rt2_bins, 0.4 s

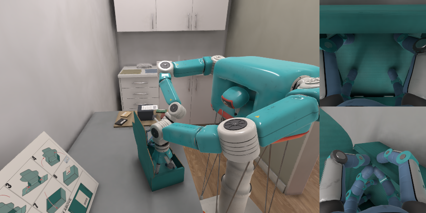R 520 -66 878, 70 4 -71, -65 44 -62, 12, tips 0 -15 117, 18 0 120, 0 10 117, -7 0 115. L 490 69 815, 0 0 -100, 65 76 0, 86, tips 0 50 123, 45 0 123, 0 -50 123, -49 0 123. Base. Camera 647 620 1374, -24 -89 -40, -96 27 -1

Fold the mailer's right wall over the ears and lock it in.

0 129 129 128 91 125 165 200 128 121 133 142 128 136 128 147 137 114 128 135 128 128 128 128 128 128 82 128 128 128 131 128 128 128 128 128 128 128 128 128 128 128
